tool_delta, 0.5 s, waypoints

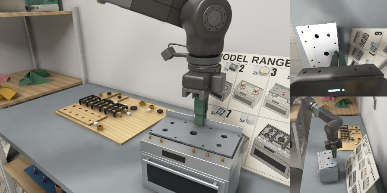R 118 243 472, 1 100 4, 55 -4 83, 4. Base. Camera 393, -1 36 93, 100 4 0

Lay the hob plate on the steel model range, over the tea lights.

R498498505503499500496 B500500500
